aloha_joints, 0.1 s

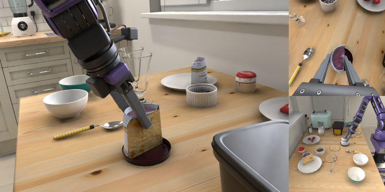R joints -104 -48 -94 147 -97 39 -112, 391 19 71, 43 12 -90, 27 -96 0, 42. Torso joints 63. Camera 224 -433 293, 36 87 -34, 91 -40 -7
[-1.819, -0.838, -1.635, 2.565, -1.691, 0.686, -1.958, 0.52, 0.063]

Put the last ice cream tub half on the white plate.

[-1.757, -0.804, -1.545, 2.548, -1.556, 0.683, -2.059, 0.45, 0.063]
